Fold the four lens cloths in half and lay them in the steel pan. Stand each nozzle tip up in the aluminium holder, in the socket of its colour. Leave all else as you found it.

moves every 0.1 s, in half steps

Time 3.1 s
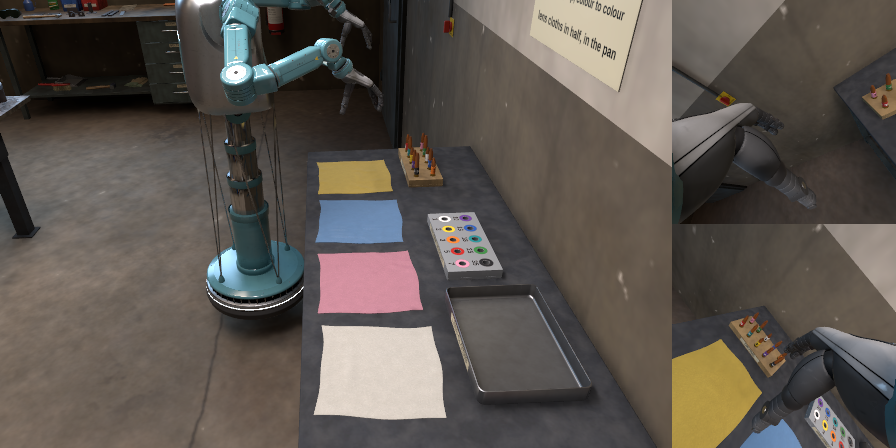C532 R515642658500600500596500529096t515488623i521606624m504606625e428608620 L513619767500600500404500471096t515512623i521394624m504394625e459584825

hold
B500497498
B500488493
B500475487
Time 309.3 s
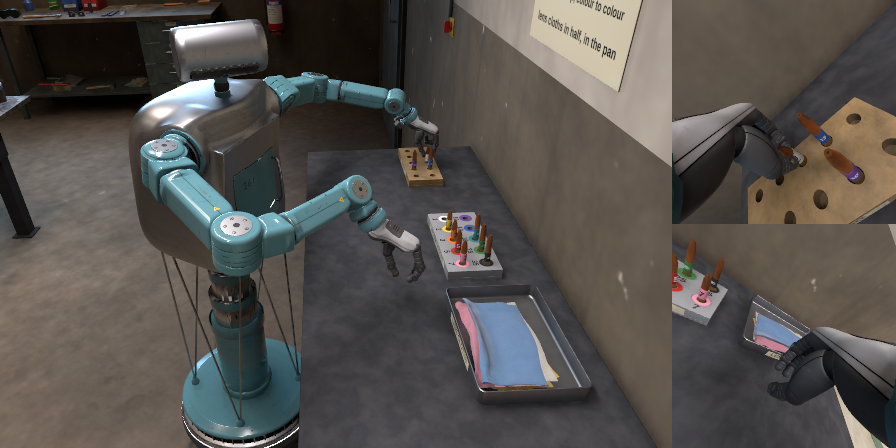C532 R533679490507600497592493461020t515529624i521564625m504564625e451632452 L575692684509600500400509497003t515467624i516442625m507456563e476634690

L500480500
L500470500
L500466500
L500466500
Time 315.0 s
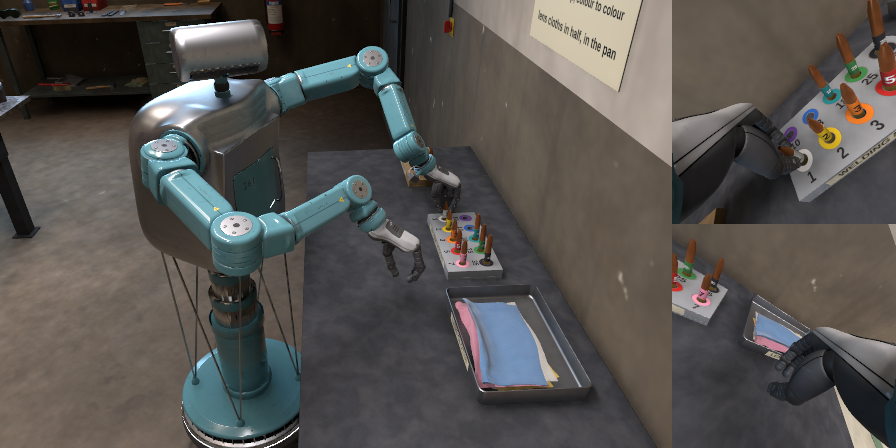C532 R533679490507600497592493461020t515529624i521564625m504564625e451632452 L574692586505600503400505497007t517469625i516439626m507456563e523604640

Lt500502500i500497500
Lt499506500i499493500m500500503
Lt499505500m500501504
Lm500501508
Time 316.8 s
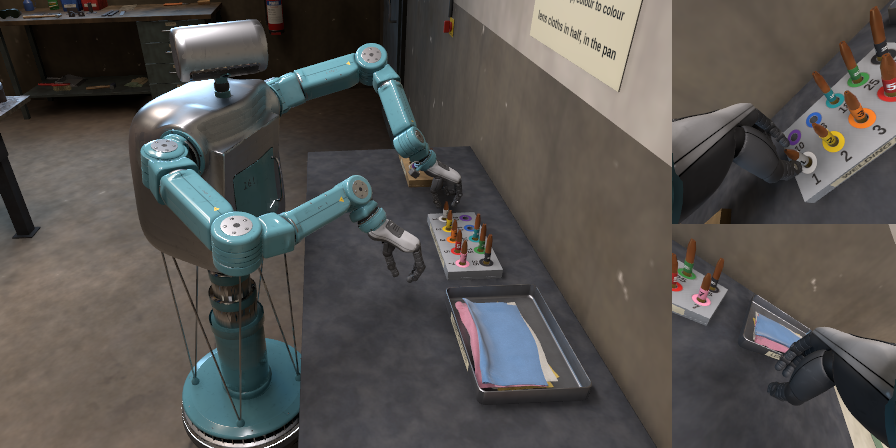C532 R533679490507600497592493461020t515529624i521564625m504564625e451632452 L574688586505600503400505497016t516475625i515432626m507457574e522602640

L498458504
L497460521
L495464544
L496474569
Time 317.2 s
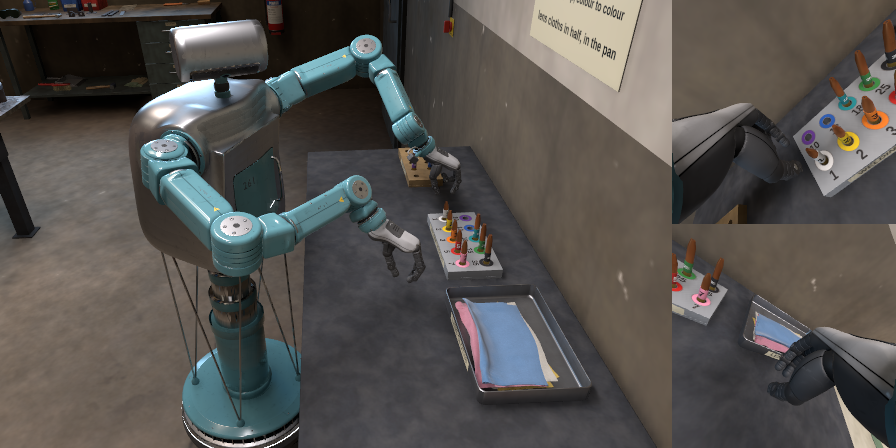C532 R533679490507600497592493461020t515529624i521564625m504564625e451632452 L574680592505600502400506497016t516475625i515432626m507457574e519598647

L499482588
L502490600
L504496605498500499500
L503498607
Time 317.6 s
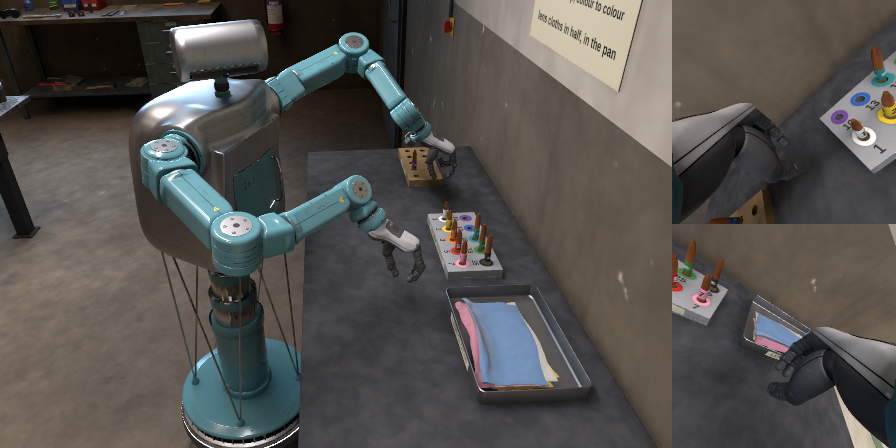C532 R533679490507600498592493461020t515529624i521564625m504564625e451632452 L574678614506600501400506497016t516475625i515432626m507457574e509600665

L504496610499500497500
L504496608
L504496608
L503496607501500498500
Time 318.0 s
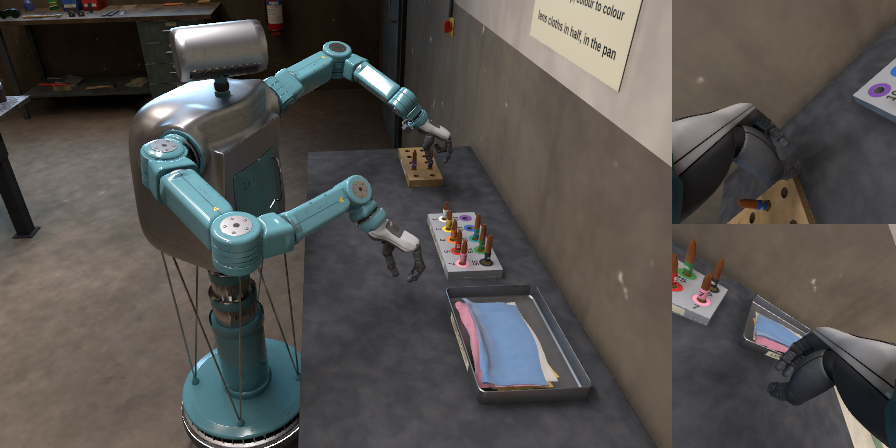C532 R533679490507600498592493461020t515529624i521564625m504564625e451632452 L576677637507600501400507497016t516475625i515432626m507457574e496609681

L502498609
L502500609498500499500
L504500605e447572524
L501502591501500498500e461550513
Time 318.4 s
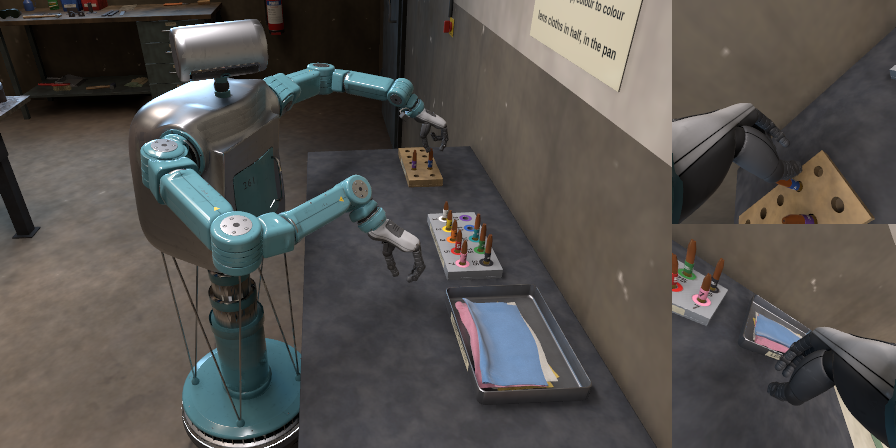C532 R533678490507600497592493461020t515529624i521564625m504564625e451632452 L576677660508600499400508497016t516475625i515432626m507457574e483626689

L498508574e474528508
L499518555e482518505
L499528539e490514502
L500530520
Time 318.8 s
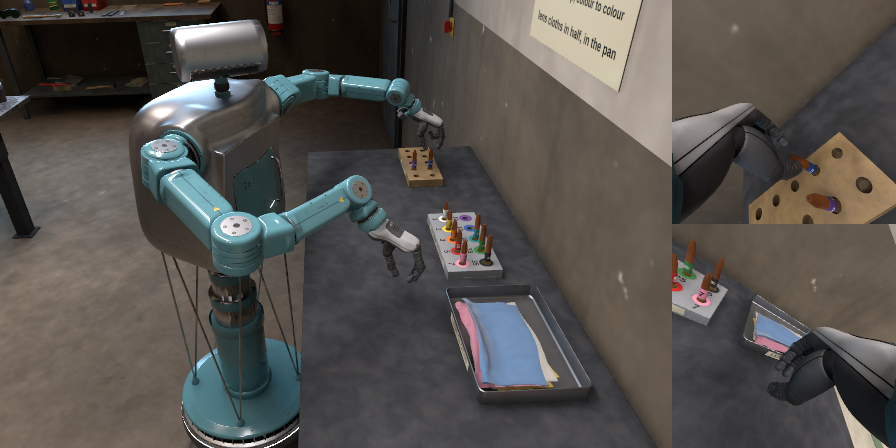C532 R533679490507600497592493461020t515529624i521564625m504564625e451632452 L576681670509600500400509497016t516475625i515432626m507457574e478631690

L499532506
L500532500
L500530500
L500520500
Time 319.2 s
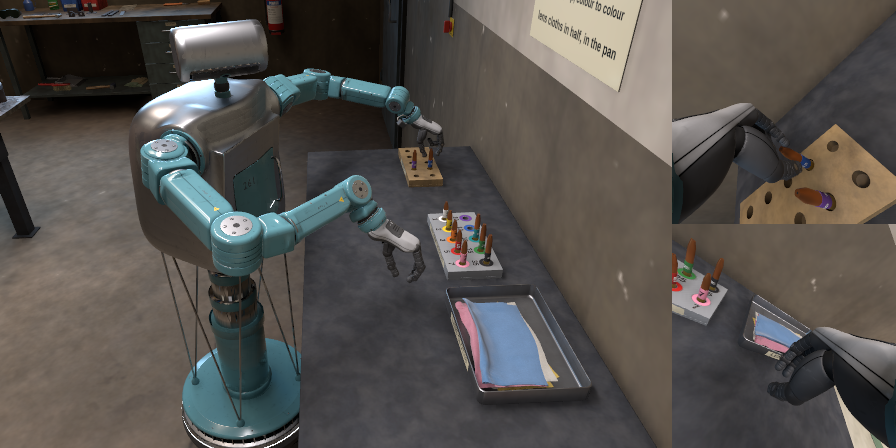C532 R533679490507600497592493461020t515529624i521564625m504564625e451632452 L576687671509600500400509497016t516475625i515432626m507457574e478631690

hold
hold
hold
Lt500494500i500506500
hold
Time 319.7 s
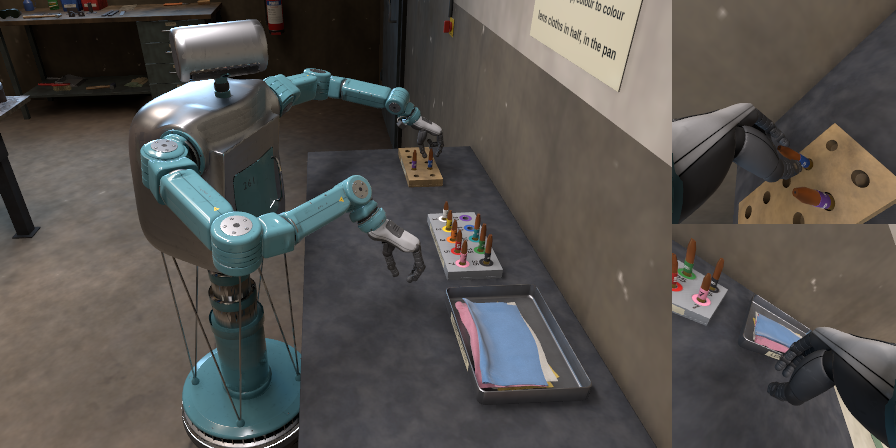C532 R533679490507600497592493461020t515529624i521564625m504564625e451632452 L576688671509600500400509497012t516473625i515435626m507457574e479631690

Lt499494500i500507500
Lt499495500i500507500
Lt500495500i501507500
Lt500495500i501507500
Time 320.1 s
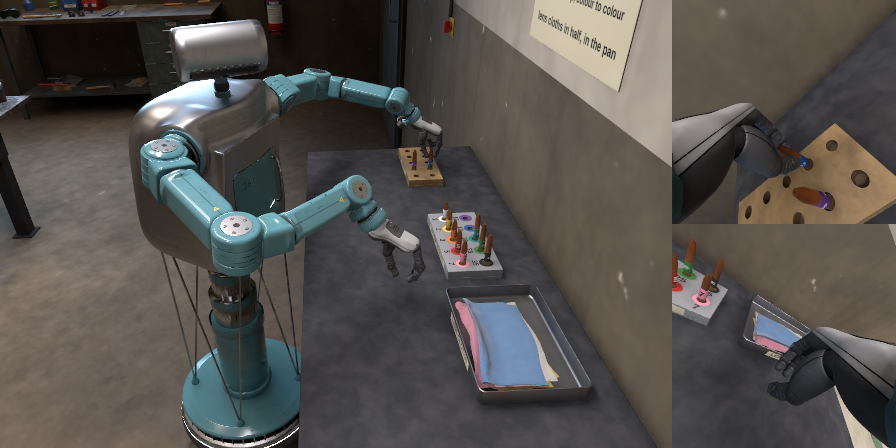C532 R533679490507600497592493461020t515529624i521564625m504564625e451632452 L576688671509600500400509497004t515468625i516441627m507457574e479631690

Lt500496498i501505498
Lt501490497i502511496m500500498
Lt502484494i503515493m500500497
Lt502483494i503516493m500500497
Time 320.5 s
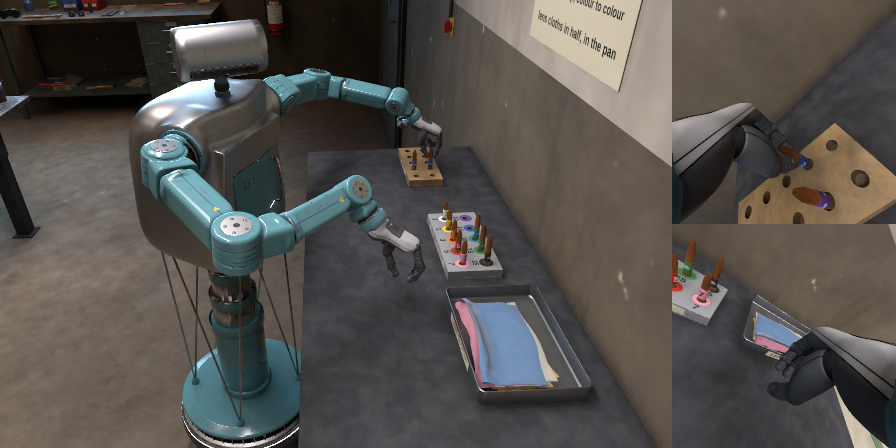C532 R533679490507600497592493461020t515529624i521564625m504564625e451632452 L576688671509600500400509497002t515467624i517443626m507457572e479631690

Lt502482494i502516494m500500497
Lt502483495m500500497
Lm500500497
Lt502484495m500500497
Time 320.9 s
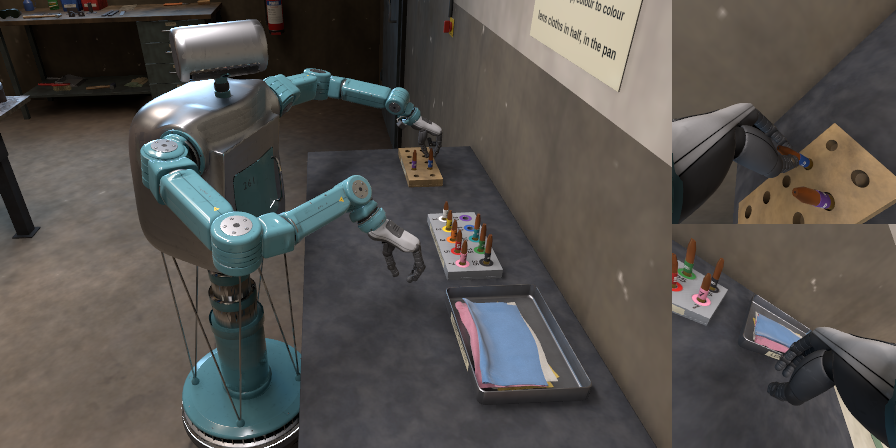C532 R533679490507600497592493461020t515529624i521564625m504564625e451632452 L576688671509600500400509497002t515466624i516443626m507457568e479631690

L498500499
Lm500500497
hold
hold
Lm500499498
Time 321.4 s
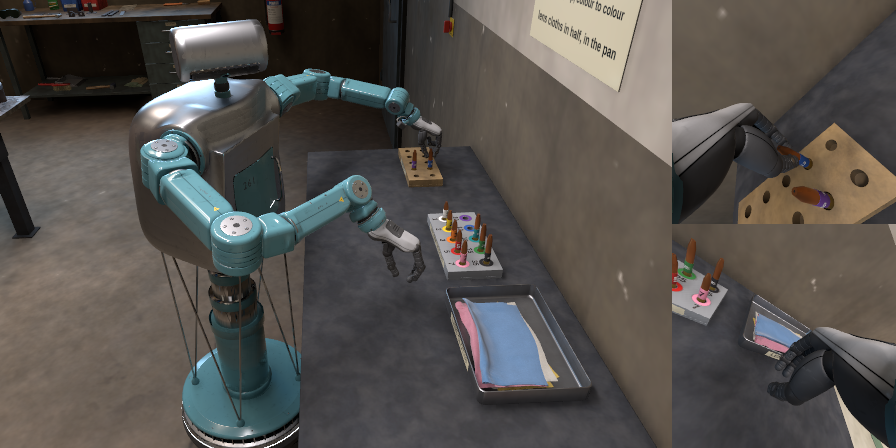C532 R533679490507600497592493461020t515529624i521564625m504564625e451632452 L576688671509600500400509497002t515466624i516443626m507456564e478631690

hold
hold
L500486500
L500472500
L501466498
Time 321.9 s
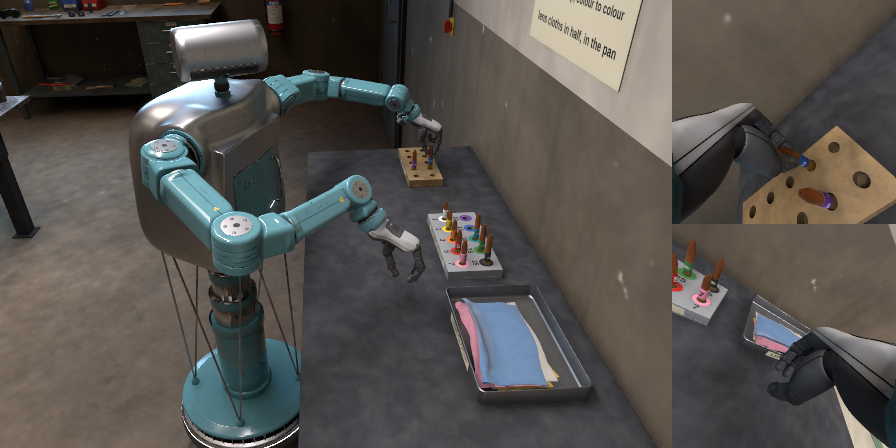C532 R533679490507600497592493461020t515529624i521564625m504564625e451632452 L576684671509600500400509497002t515466624i516443626m507456564e478632690

L500466500
L500466500
L500468500
L500480500
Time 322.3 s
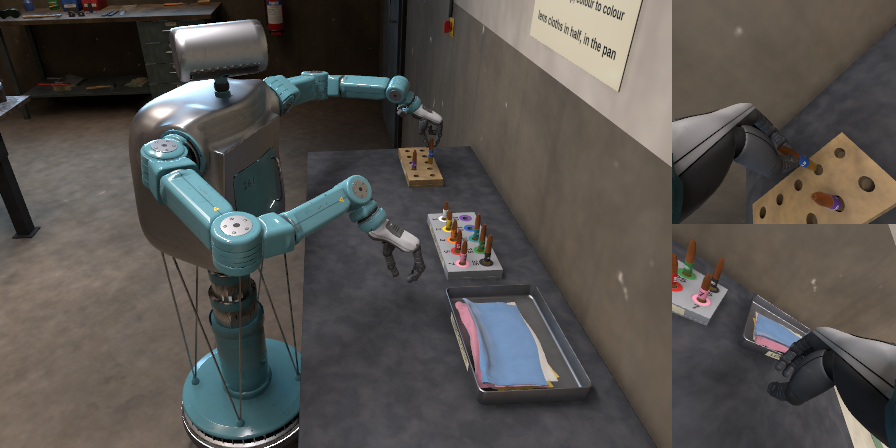C532 R533679490507600497592493461020t515529624i521564625m504564625e451632452 L576678671509600500400509497002t515466624i516443626m507456564e478632690

hold
hold
L502488472
L502476444
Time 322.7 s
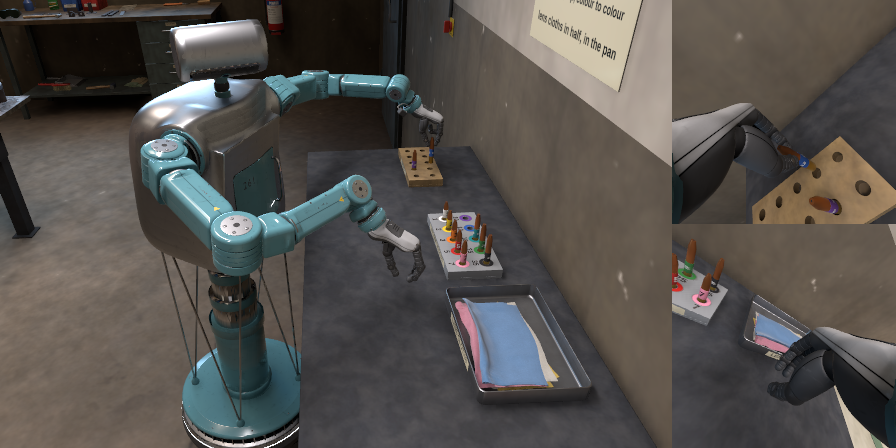C532 R533679490507600497592493461020t515529624i521564625m504564625e451632452 L576676667509600500400509497002t515466624i516443626m507456564e478631690

L508480422
L514494414500502500500
L517500407500504500500
L518504405
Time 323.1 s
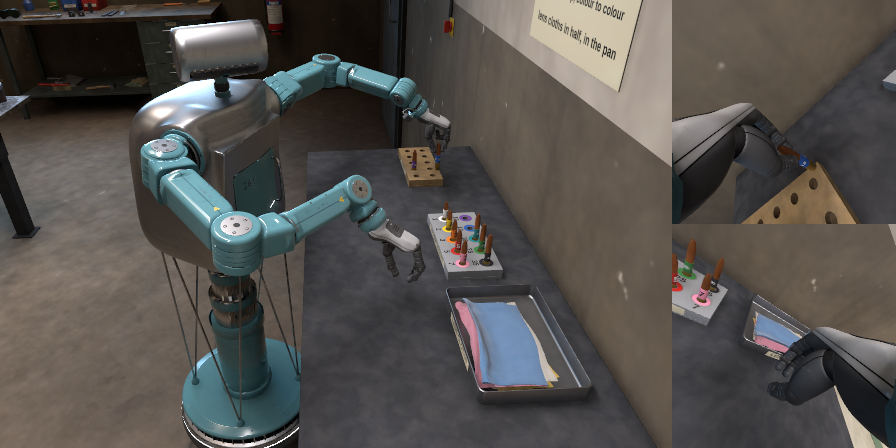C532 R533679490507600497592493461020t515529624i521564625m504564625e451632452 L579674648509600501400509499002t515466624i516443626m507456564e487619687

L519504403500504500500e566422454
L519506403
L520506401498504499500
L519504403498504499500
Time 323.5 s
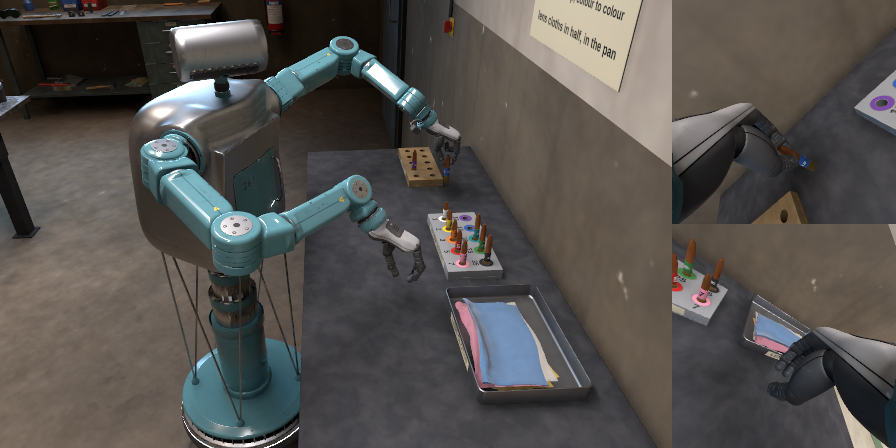C532 R533679490507600497592493461020t515529624i521564625m504564625e451632452 L583676627509600500400509501002t515466624i516443626m507456564e502604675

L519502403499506502500
L517500407499506502500
L517498407500506500500
L517498407500506500500
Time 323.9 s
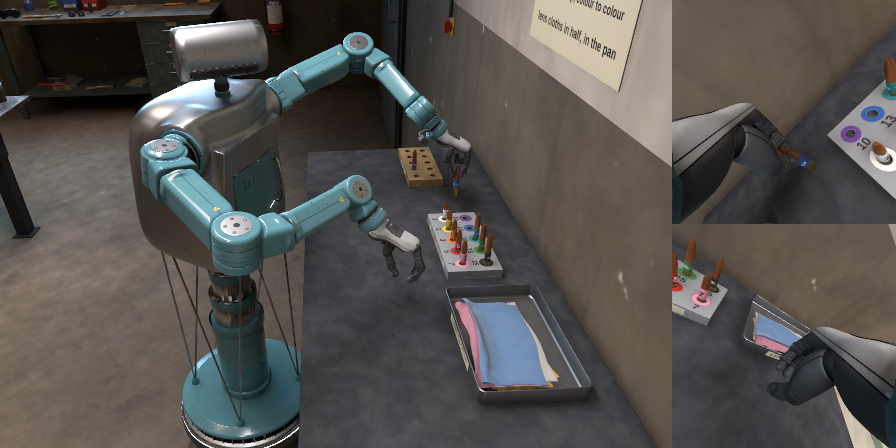C532 R533679490507600497592493461020t515529624i521564625m504564625e451632452 L586676607508600500400508506002t515466624i516443626m507456564e513599659

L517500407500506500500
L517500407500506500500
L517500407500506500500
L517500411500506500500
